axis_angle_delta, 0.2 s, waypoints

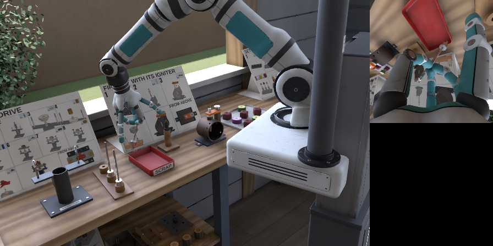R 641 75 163, -3 -27 -96, 99 -16 1, 2, tips 0 -9 133, 94 -31 143, 6 6 133, -6 7 133, -93 -31 143. Base. Camera -249 884 665, 58 -71 -40, -79 -61 -7

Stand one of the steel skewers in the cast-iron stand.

position: -0.5 -0.3 2.4; rotation: -0.49 0.26 0.83 5.4; gripper: 0.0; thumb: 0.0 0.3 -0.2; index: 0.1 0.0 -0.1; middle: -0.4 -0.2 -0.3; ring: 0.3 -0.3 -0.2; little: 0.0 0.0 0.0
